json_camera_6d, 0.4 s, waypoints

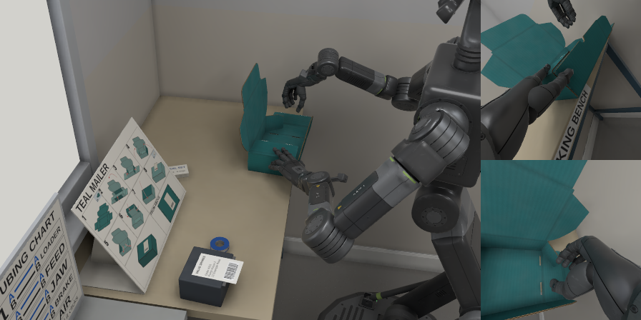R 187 -189 1884, -7 86 51, -71 -40 57, 31, tips 15 24 124, 21 70 126, 4 70 125, -12 70 121, -27 72 109. L 152 71 1735, -29 45 84, 34 87 -35, 50, tips 70 -88 85, 31 -149 90, 6 -158 97, -13 -114 119, -32 -103 103. Base. Camera 1901, 1 -81 -59
{"right": {"position": [0.187, -0.189, 1.884], "rotation": [-0.699, 0.325, -0.637, -0.712, -0.404, 0.575], "gripper": 0.031, "thumb": [0.015, 0.024, 0.124], "index": [0.021, 0.070, 0.126], "middle": [0.004, 0.070, 0.125], "ring": [-0.012, 0.070, 0.121], "little": [-0.027, 0.072, 0.109]}, "left": {"position": [0.152, 0.071, 1.735], "rotation": [0.895, -0.182, 0.407, 0.338, 0.873, -0.351], "gripper": 0.050, "thumb": [0.070, -0.088, 0.085], "index": [0.031, -0.149, 0.090], "middle": [0.006, -0.158, 0.097], "ring": [-0.013, -0.114, 0.119], "little": [-0.032, -0.103, 0.103]}, "base": [0.000, 0.000, 0.000]}

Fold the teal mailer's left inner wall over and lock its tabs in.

{"right": {"position": [0.200, -0.193, 1.879], "rotation": [-0.332, 0.502, -0.798, -0.939, -0.094, 0.332], "gripper": 0.031, "thumb": [0.015, 0.024, 0.124], "index": [0.021, 0.070, 0.126], "middle": [0.004, 0.070, 0.125], "ring": [-0.012, 0.070, 0.121], "little": [-0.027, 0.072, 0.109]}, "left": {"position": [0.153, 0.079, 1.739], "rotation": [0.897, -0.173, 0.406, 0.341, 0.857, -0.387], "gripper": 0.046, "thumb": [0.069, -0.089, 0.085], "index": [0.034, -0.145, 0.095], "middle": [0.006, -0.155, 0.100], "ring": [-0.012, -0.115, 0.119], "little": [-0.032, -0.103, 0.103]}, "base": [0.000, 0.000, 0.000]}
